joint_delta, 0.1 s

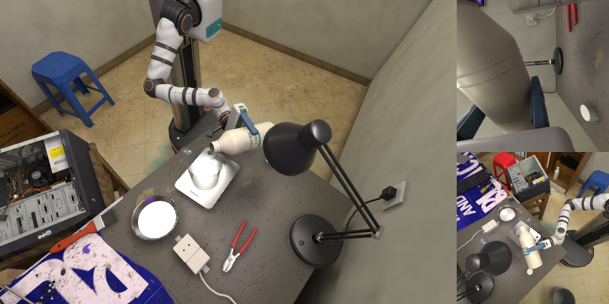R joints -5 46 114 148 49 151, 525 -391 902, 87 -50 0, -11 -19 -98, 77. Torso joints 686. Camera 669 -783 1515, -25 47 -84, 84 54 5

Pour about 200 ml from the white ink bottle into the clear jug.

R500501502502502505490
